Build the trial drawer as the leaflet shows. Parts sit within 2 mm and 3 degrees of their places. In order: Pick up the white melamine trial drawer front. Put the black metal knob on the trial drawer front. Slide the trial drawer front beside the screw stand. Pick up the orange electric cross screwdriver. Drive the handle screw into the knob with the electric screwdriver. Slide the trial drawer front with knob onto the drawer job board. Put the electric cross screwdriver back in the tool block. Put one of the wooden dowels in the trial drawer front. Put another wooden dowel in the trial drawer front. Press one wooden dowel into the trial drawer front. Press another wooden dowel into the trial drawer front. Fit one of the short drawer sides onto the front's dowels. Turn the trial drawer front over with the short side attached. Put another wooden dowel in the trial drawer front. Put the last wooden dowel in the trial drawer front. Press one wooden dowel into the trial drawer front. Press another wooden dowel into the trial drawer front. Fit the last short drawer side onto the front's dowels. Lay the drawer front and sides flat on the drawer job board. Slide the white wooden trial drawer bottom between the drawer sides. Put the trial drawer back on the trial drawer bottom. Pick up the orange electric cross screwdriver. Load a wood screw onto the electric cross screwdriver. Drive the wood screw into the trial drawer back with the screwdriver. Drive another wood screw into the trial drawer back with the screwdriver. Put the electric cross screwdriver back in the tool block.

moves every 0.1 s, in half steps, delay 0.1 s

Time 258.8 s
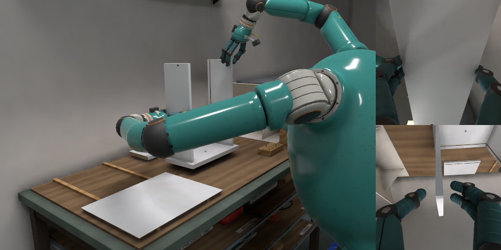C514 R540523597464588532434500425040t500471645i512528646m488528646e633484597 L489564555567496574426501567110t500567645i512439647m488439647e483558444

R483540516
R489524508
hold
hold
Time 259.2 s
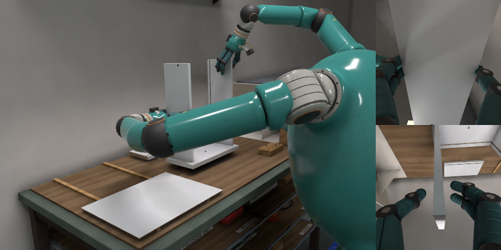C514 R536531600464588531434500425040t500471645i512528646m488528646e630487599 L489564555567496574426501567110t500567645i512439647m488439647e483558444

Rt500504500i500496500m500496500
R501500502t500505500i500495500
Rm500496500
Rt500505500i500495500m500496500
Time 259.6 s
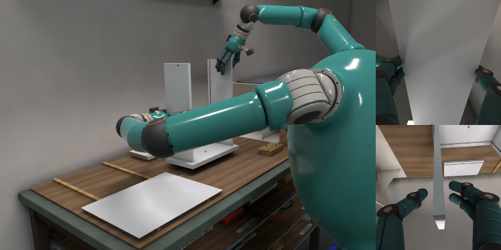C514 R536531600464588532434500425033t500474645i512524646m488525646e630487599 L489564555567496574426501567110t500567645i512439647m488439647e483558444

Rt500505500i500495500m500496500 Lt500459500i500530501m500534501
Rm500496500
Rt500505500i500495500m500496500
Rt500505500i500495500m500496500
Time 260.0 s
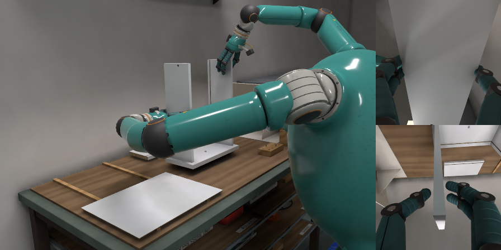C514 R536531600464588532434500425024t500479645i512519646m488521646e630487599 L489564555567496574426501567110t500566645i512438647m488439647e483558444

Rm500496500
Rt500505500i500495500m500496500
Rt500504500i500495500m500496500
Rt500504500i500495500m500496500
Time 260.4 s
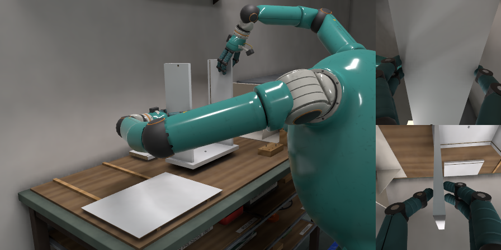C514 R536531600464588532434500425014t500485645i512515647m488516646e630487599 L489564555567496574425501567110t500566645i512438647m488439647e483558444

Rt500504500i500501500m500496500
Rt500499500m500496500
Rt500501500i500498499m500501500
Rt500512494i500488496m500491496
Rt500525487i500479491m500482492
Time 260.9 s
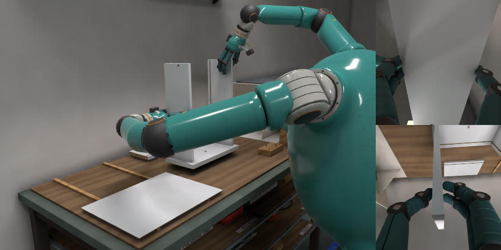C514 R536531600463588532434500425010t500486646i512514647m488514647e630487599 L489564555567496575425501567110t500566645i512438647m488439647e483558444

Rt500532479i500473486m500474487
Rt500530481
Rm500476488
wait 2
R495500503 L501502497495500496500
R489500506 L503502496491500491500
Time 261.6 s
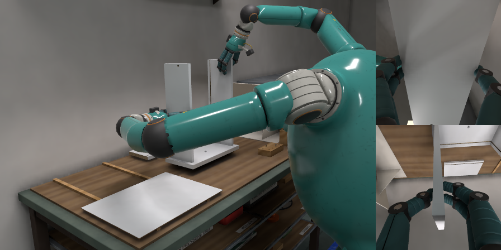C514 R536531600463588531434500425005t500490644i512512646m488512646e630487599 L489564555567496574426502567110t500566645i512438647m488439647e483558444

R488500507499500498500 L505502493489500488500
R488500507 L508502489486500482500
R488502507499500498500 L510502488484502479500
R486502508 L505502488484500479500
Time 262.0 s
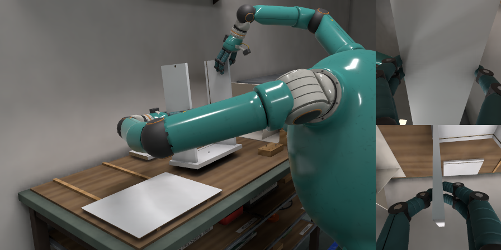C514 R533531602464588531435500424005t500489644i512512646m488512646e627487599 L490565553566496575426513566110t500567645i512439647m488439648e482558442

R483506511499500498500 L505504488482500478500e496488488
R482510512 L505506488481502476500e495486491
R480514513499500498500 L503508489480502475500e498492492
R478516514 L503508489480500475500
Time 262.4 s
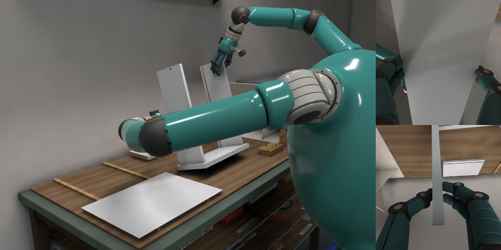C514 R529533604466589529435500424005t500489644i512511645m488512646e623489599 L491567551565496576428531563110t500567645i512439647m488439648e482556439

R477518512500500500500 L505510488480500475500
R477518512500500500500i500476489m500475487 L505510488480502475500
R481526510501500497500 L505512488480502475500
R482536512501500497500e481508499 L507518487479502473500
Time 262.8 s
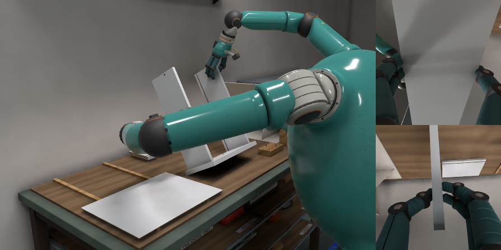C514 R524537607468591527435499424005t500489644i512511645m488512646e618491599 L492569549564497577435550557110t500567645i512439647m488439648e482555437

R482540512499500498500 L506520486479502473500
R483546511499500498500 L506524486477502474500
R486550508499500498500 L508526485477502474500
R489552506499500498500 L509528484480502475500
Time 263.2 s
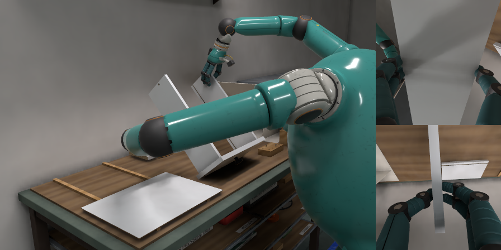C514 R520545609470592525435499424005t500489644i512511645m488512646e613493598 L493573547564497577445569548110t500567645i512439647m488439648e482555435

R491552505501500497500 L509528484482500478500
R490554503501500497500 L508528482482500478500
R494554501m500474485 L510528481482500480500
R497554499500500500500e491516505 L510528481483500482500
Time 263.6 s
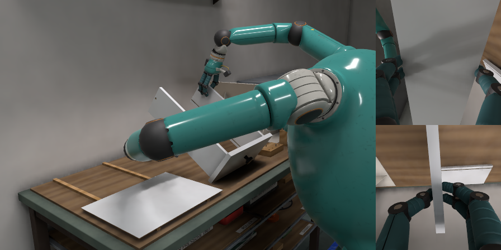C514 R517556609472593524435500424005t500489644i512511645m488512647e609498599 L495579544563497578459583537110t500567645i512439647m488439648e483556432

R501556497499500498500e495512503 L513528482484500483500
R503558496 L512530480486500482500
R504554495502500499500 L510526481487500484500
R506554494501500497500 L511524483487502484500
